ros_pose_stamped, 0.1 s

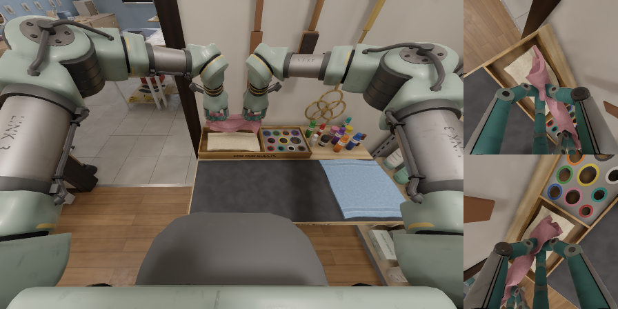R 633 -83 166, 34 0 -94, -94 -1 -34, 2, tips 0 -12 146, 6 4 144, -7 4 144. L 631 55 167, 35 0 -94, 94 0 35, 4, tips 0 12 143, 8 -5 142, -6 -5 142. Base. Head 0 49. Camera 105 0 540, 66 0 -75, 0 -100 0
right_pose: {position: {x: 0.6327, y: -0.0831, z: 0.1664}, orientation: {x: -0.698, y: 0.694, z: -0.124, w: 0.123}}
right_gripper: {position: 0.0022}
right_thumb: {thumb_x: 0.0000, thumb_y: -0.0123, thumb_z: 0.1456}
right_index: {index_x: 0.0058, index_y: 0.0040, index_z: 0.1441}
right_middle: {middle_x: -0.0068, middle_y: 0.0042, middle_z: 0.1442}
left_pose: {position: {x: 0.6311, y: 0.0555, z: 0.1667}, orientation: {x: 0.694, y: 0.698, z: 0.125, w: 0.125}}
left_gripper: {position: 0.0036}
left_thumb: {thumb_x: 0.0000, thumb_y: 0.0121, thumb_z: 0.1433}
left_index: {index_x: 0.0076, index_y: -0.0051, index_z: 0.1421}
left_middle: {middle_x: -0.0065, middle_y: -0.0052, middle_z: 0.1416}
base: {forward: 0.0000, left: 0.0000, turn_left: 0.000}
head: {pan: 0.000, tilt: 0.849}

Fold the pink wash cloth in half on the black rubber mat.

right_pose: {position: {x: 0.6437, y: -0.0842, z: 0.1629}, orientation: {x: -0.697, y: 0.694, z: -0.126, w: 0.125}}
right_gripper: {position: 0.0295}
right_thumb: {thumb_x: 0.0000, thumb_y: 0.0151, thumb_z: 0.1278}
right_index: {index_x: -0.0239, index_y: -0.0140, index_z: 0.1172}
right_middle: {middle_x: 0.0223, middle_y: -0.0127, middle_z: 0.1175}
left_pose: {position: {x: 0.6411, y: 0.0553, z: 0.1603}, orientation: {x: 0.694, y: 0.697, z: 0.127, w: 0.128}}
left_gripper: {position: 0.0161}
left_thumb: {thumb_x: 0.0000, thumb_y: -0.0086, thumb_z: 0.1307}
left_index: {index_x: -0.0174, index_y: 0.0096, index_z: 0.1211}
left_middle: {middle_x: 0.0166, middle_y: 0.0094, middle_z: 0.1222}
base: {forward: -0.0001, left: 0.0000, turn_left: 0.000}
